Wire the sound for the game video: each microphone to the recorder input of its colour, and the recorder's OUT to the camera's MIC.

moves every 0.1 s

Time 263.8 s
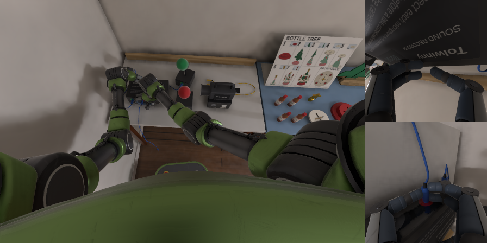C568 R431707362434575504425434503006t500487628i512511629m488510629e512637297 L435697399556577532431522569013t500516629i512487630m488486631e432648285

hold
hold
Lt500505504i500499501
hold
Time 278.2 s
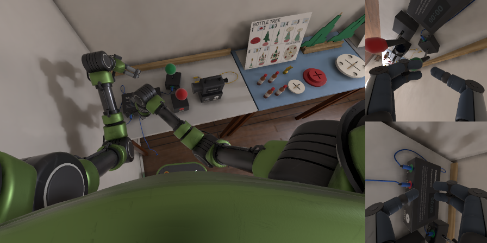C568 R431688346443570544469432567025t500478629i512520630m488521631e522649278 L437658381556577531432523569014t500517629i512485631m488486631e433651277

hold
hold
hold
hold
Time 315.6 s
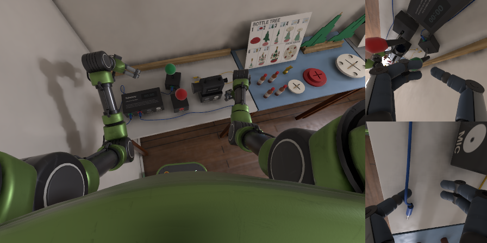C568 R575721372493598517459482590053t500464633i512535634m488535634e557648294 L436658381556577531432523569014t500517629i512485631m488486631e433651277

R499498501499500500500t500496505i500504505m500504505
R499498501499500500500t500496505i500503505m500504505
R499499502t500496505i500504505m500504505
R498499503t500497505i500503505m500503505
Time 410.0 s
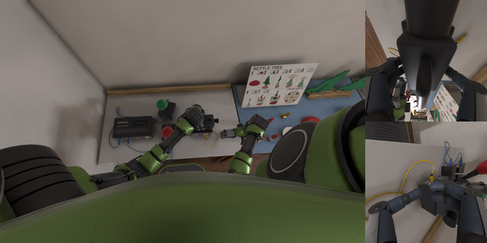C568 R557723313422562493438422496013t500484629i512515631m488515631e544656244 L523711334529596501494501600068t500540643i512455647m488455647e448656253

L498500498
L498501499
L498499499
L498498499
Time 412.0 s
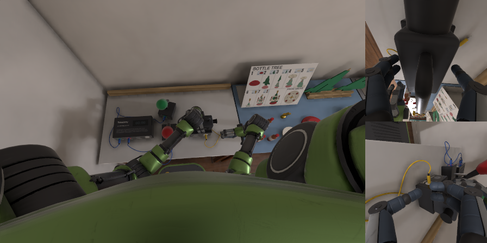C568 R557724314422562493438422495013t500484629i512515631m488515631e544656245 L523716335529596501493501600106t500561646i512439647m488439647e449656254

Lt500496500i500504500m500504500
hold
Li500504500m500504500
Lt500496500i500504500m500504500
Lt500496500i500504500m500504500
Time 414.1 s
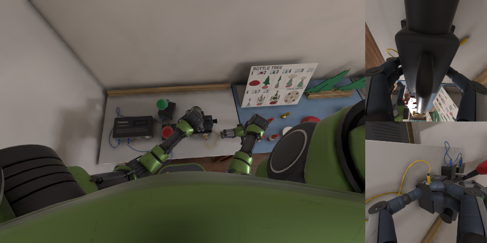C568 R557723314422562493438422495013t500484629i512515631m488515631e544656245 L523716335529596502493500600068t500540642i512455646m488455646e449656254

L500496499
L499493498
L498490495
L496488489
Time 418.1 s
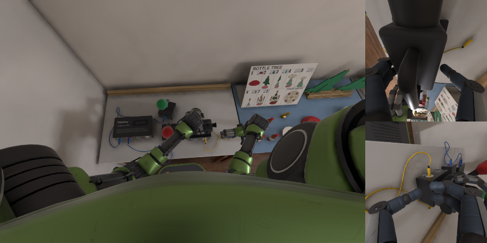C568 R557724314422562493438422496013t500484629i512515631m488515631e544657246 L523716332530596501494501600082t500538645i512439645m488440644e447656253

Lt500512502i500503501m500503501
Lt500520501i500497502m500497502
Lt500519500i500498502m500497503
hold
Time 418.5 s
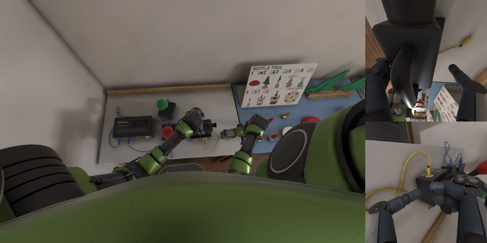C568 R557724314422562493438422496013t500484629i512515631m488515631e544657246 L523716333530595502494500600106t500556647i512433646m488434646e448656253

Lt500506499i500502502m500502502
Li500504502
Li500505502m500504501
Li500507502m500504501
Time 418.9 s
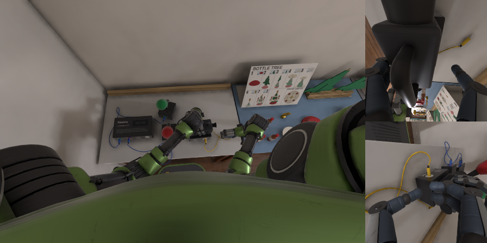C568 R557724314422562493438422496013t500484629i512515631m488515631e544657246 L523715333530595502494500600112t500562646i512432646m488434647e447656253

Li500507502m500505501
Li500507502
Li500508502
Lm500505501
Li500508502
Li500509501m500506500
L497503498
L498501495i500509502
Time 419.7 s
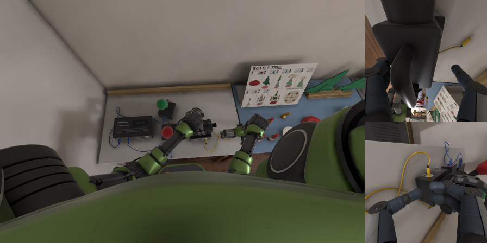C568 R557723314422562493438422496013t500484629i512515631m488515631e544657246 L523716333530595502493500600110t500562646i512434646m488435647e447656253

L499498492i500509502
L499496488
L497494486
L495491486
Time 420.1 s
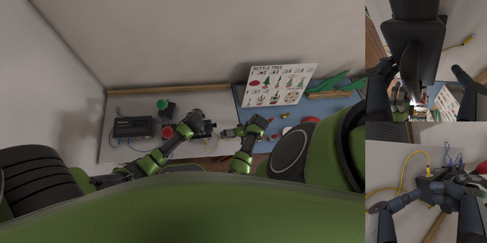C568 R557724314422562493438422496013t500484629i512515631m488515631e544656245 L524714330530595502493500600105t500562646i512440647m488440647e446657251

L493486488i500499500m500499500
L492480492i500497499m500499500
L491477495
L491475497
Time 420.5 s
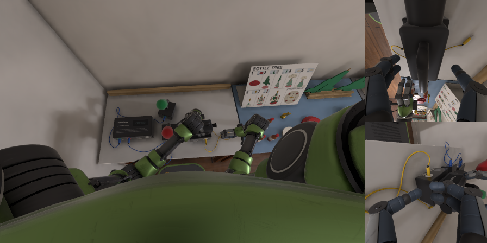C568 R557724314422562493438422496013t500484629i512515631m488515631e544657246 L522708328529596502493500600105t500562646i512440647m488440647e444657249

Rt500495500i500505500m500505500 L491475497t500495500i500504500m500505500
L491475498t500489500i500511500m500511500
L491475498t500489500i500511500m500511500
Rt500499500 L492475498t500489500i500511500m500511500
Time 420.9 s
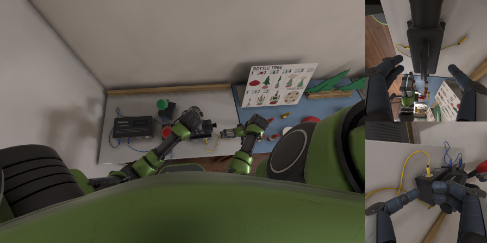C568 R557724314422562493438422496022t500480629i512519631m488519631e544656246 L519700327529596502493500600087t500553646i512448647m488448647e443657248

R500499503501500499500 L492477498t500489495i500511496m500511495
R502500511503498496500 L493480499t500489491i500511492m500511491
R504501522505495492500 L493482499501500500500t500487485i500513486m500513485
R506502534508492488500 L492482499502500500500t500488488i500512487m500511488
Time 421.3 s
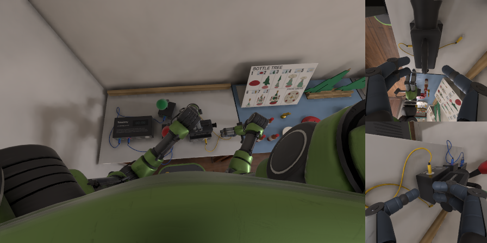C568 R557724317425565493435424493023t500479629i512520631m488520631e545657247 L517693327529596502493500600057t500538637i512463639m488464638e443657248

R507503542510491485500 L490480499503500499500t500489493i500510492m500511493
R505503546512490484500 L488479499504500499500t500490497i500510497m500510498
R502504546512489484500 L487478499504499499500t500489499i500512499m500513499
R497504544512488484500 L486478498504499500500t500490500m500509500
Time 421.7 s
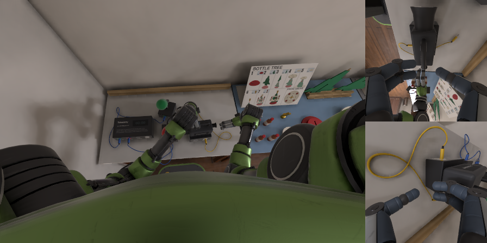C568 R560725329436576493426436479023t500479629i512520631m488520631e549657252 L514688327530595505493497600034t500526630i512475631m488476631e441657246

R492505542512487484500 L486477498504500500500t500492497i500505498m500505498
R486506541512486484500 L486477498504500500500t500496500i500504500m500504500
R481507539511485485500 L486477499t500494497i500504498m500505498
R476507538510484486500 L485477499t500501501i500500501m500500501
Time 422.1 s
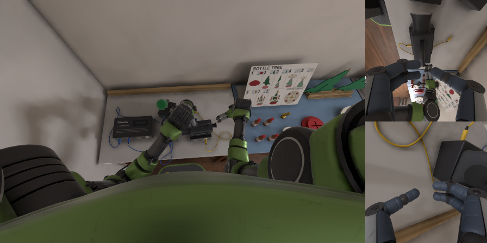C568 R557728345453588495421456458023t500479629i512520631m488520631e550657257 L509679327530595510493492599015t500516628i512484630m488484630e439657244

R471508535509482487500 L485477498501499500500t500497499i500502499m500502499
R466509532508481488500 L485477498t500491495i500508497m500507497
R463510528506480488500 L486477497499500500500t500500501i500500501m500500501
R461510524505480489500 L486477497498500500500i500499502
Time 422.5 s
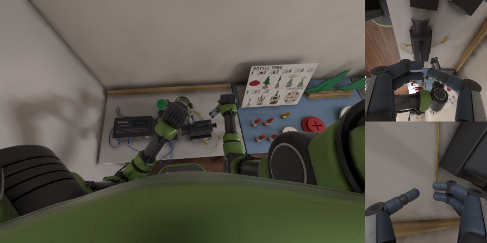C568 R547731356468594494427471438023t500479629i512520631m488520631e550657263 L504672327530595510492492599005t500510626i512488628m488488628e439657243

R459510521503480489500 L485477497497500501500
R457510518502479490500 L485477497497500501500
R457510516501479490500 L486478497496501501500t500501501
R458509514501479490500 L486479497496501500500
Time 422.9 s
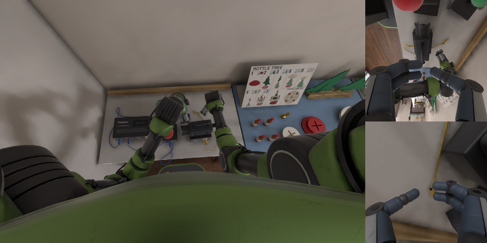C568 R536735362480598491438480424023t500479629i512520631m488520631e547655271 L500666326530595507492495600013t500515629i512485631m488485631e440657245

R460508512501481491500 L487480496496501500500
R466507509500484492500 L489483497496501500500
R474505506500488494500 L492487497
R484502504500492497500
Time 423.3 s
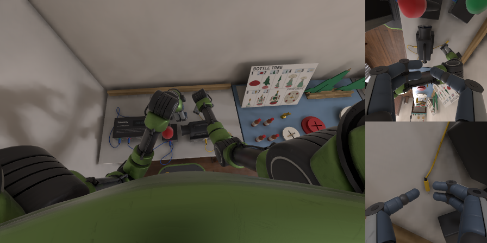C568 R523738366493599488455486412023t500479629i512520631m488520631e542654278 L496659325530595502493499600014t500516630i512485631m488485631e442657248

L498496498
hold
hold
hold
hold
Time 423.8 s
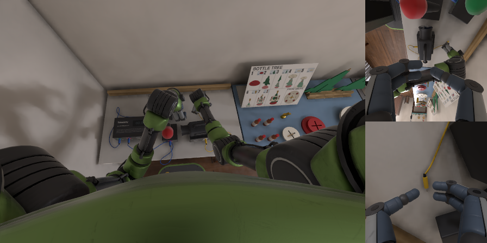C568 R521738367494599488458487410023t500479629i512520631m488520631e542653279 L496658325530595502494500600014t500516630i512485631m488485631e443657248

hold
R501499499
L500500500
hold
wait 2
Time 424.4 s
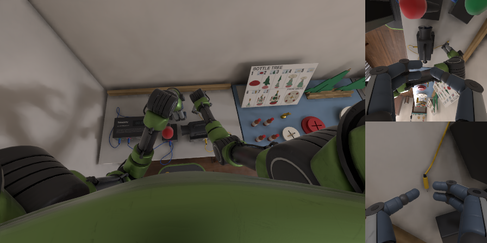C568 R521738367494599488458487410023t500479629i512520631m488520631e542653279 L496658325530595502494500600014t500516630i512485631m488485631e443657248

R499507498502499499500
R499515496504497498500
R498521495505496497500
R498521495505496497500
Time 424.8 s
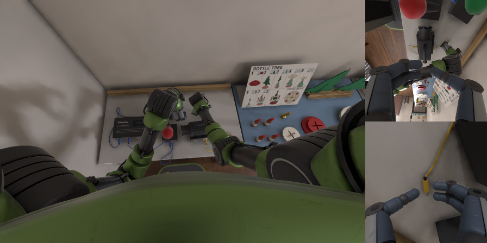C568 R521742366496600491460490409023t500479629i512520631m488520631e541653278 L496658325530595502494500600014t500516630i512485631m488485631e443657248

R499519497504498498500
R499516498
R500513499
R500511499
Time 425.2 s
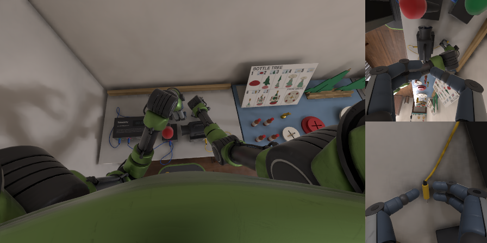C568 R521748366498600494462494408023t500479629i512520631m488520631e541653279 L496658325530595502494500600014t500516630i512485631m488485631e443657248

R500509499
R500507499
hold
Rt500502502i500496500m500495500
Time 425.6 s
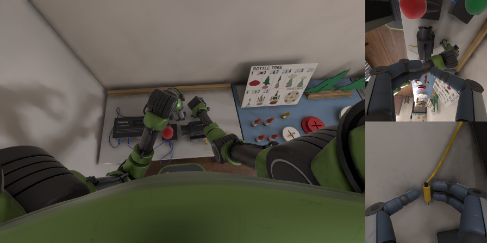C568 R521749367498600495461495408021t500481628i512520631m488520631e540653281 L496658325530595502494500600014t500516630i512485631m488485631e443657249

Rt500503502i500495500
Ri500495500m500495500
Rt500503502i500495500m500494500 L500499499
Rt500503502i500495500m500494500
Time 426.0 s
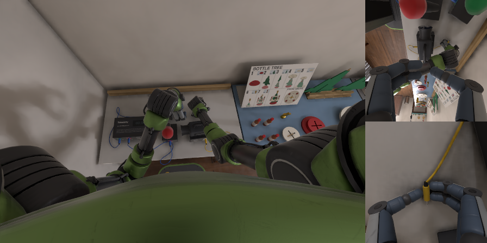C568 R521749367498600495462495408010t500486628i512514631m488513631e540653281 L496659325530595502494500600014t500516630i512485631m488485631e443657249

Rt500503502i500495500m500494500
Rt500498501i500500499m500499499
Rt500501500i500498498m500498498
Rt500503498i500497497m500496497
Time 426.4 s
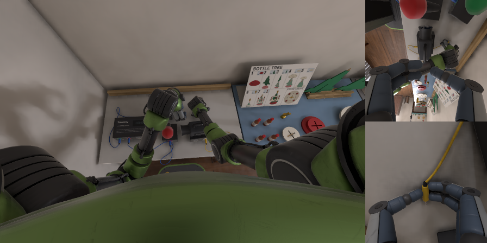C568 R521750367498600495462495408008t500486627i512512630m488511631e540653281 L496658325530595502494500600014t500516630i512485631m488485631e443657249

Rt500505498i500495498
Rm500496498
R500499496
R500495496
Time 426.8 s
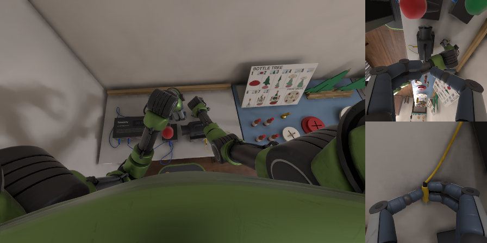C568 R521750366498600495462494408006t500487627i512511630m488510630e540653281 L496658325530595502494500600014t500516630i512485631m488485631e443657249

R500491497
R500487499m500496498
R500485499
R500485499
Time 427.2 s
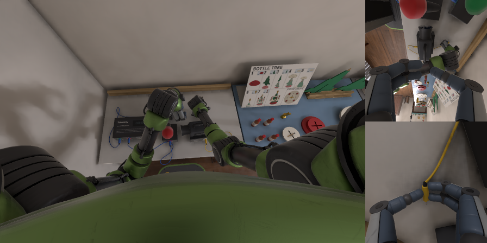C568 R521746366498600494462494408006t500487627i512511630m488510630e541653278 L496658325530595502494500600014t500516630i512485631m488485631e443657248

R500487499
R500490500
R500493500
hold
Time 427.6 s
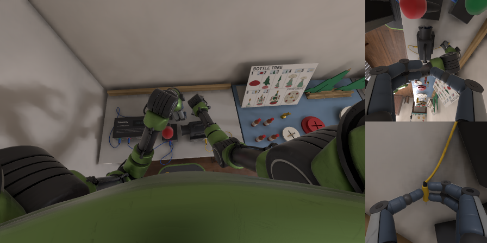C568 R521743366498600494462494408006t500487627i512511630m488510630e541654277 L496658325530595502494500600014t500516630i512485631m488485631e443657249

hold
hold
hold
R506497499499502501500t500508496i500493497m500493497
R512495498497505502500t500511493i500491495m500491495
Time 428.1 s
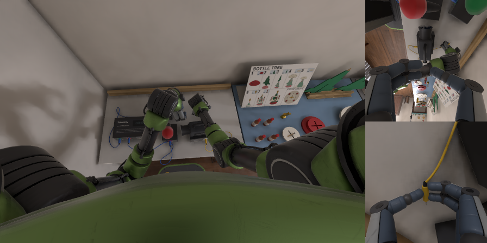C568 R521742366498600494461493408005t500488627i512511630m488510630e542654277 L496658325530595502494500600014t500516630i512485631m488485631e443657248

R521492497494510504500
R529490495491514505500i500491495m500490495
R535487494489516506500t500510495
R539486492489517507500
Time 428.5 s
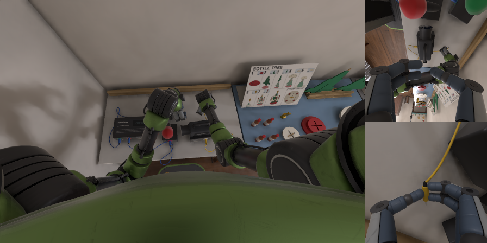C568 R531739364490598485448482416005t500488627i512511630m488510630e544654277 L496658325530595502494500600014t500516630i512485631m488485631e443657248

R541486489489518508500
R542487486489519508500
R543487482489519508500
R543488478490519508500
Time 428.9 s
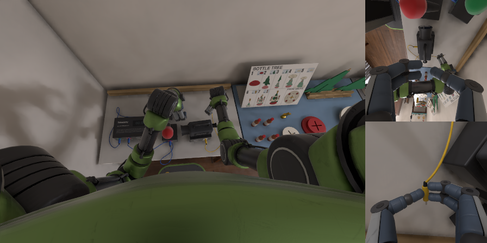C568 R542736360479595478436469430005t500488627i512511630m488510630e548654277 L496658325530595502494500600014t500516630i512485631m488485631e443657248

R543489473491519509500
R542490469492519509500
R539490464492519510500
R534491459493519510500
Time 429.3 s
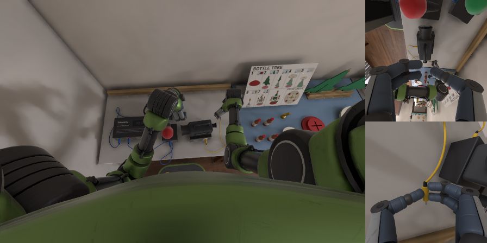C568 R557732350461589475426454451005t500488627i512511630m488510630e552655272 L496658325530595502494500600014t500516630i512485631m488485631e442657248

R527492454493519511500
R520493449494518512500
R512494445494518513500
R505495442495517513500
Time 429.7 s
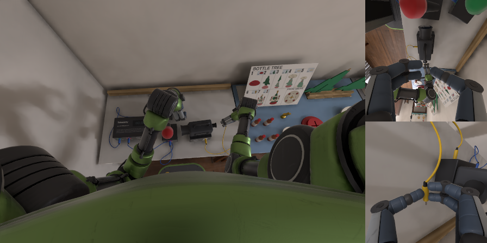C568 R563730333445581479425441471005t500488627i512511630m488510630e552657262 L496658325530595502494500600014t500516630i512485631m488485631e442657249

R498495440495517514500
R494496441496516513500
R492496449497513511500
R492497460498510509500
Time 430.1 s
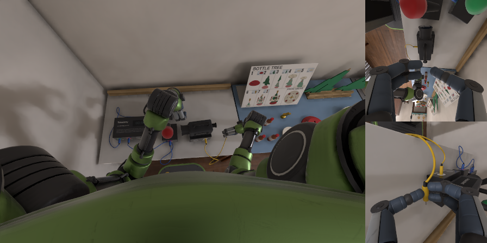C568 R562728316431571487430430486005t500488627i512511630m488510630e546657249 L496658325530595502494500600014t500516630i512485631m488485631e442657249

R494498475498506506500
R497499487
hold
hold
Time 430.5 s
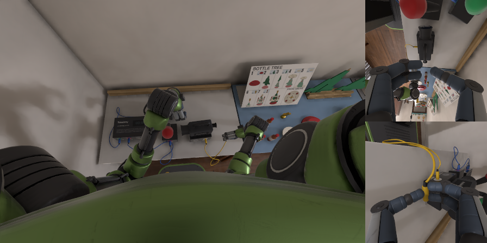C568 R561728311428568489433427490005t500488627i512511630m488510630e544656245 L496658325530595502494500600014t500516630i512485631m488485631e443657249

hold
hold
hold
hold
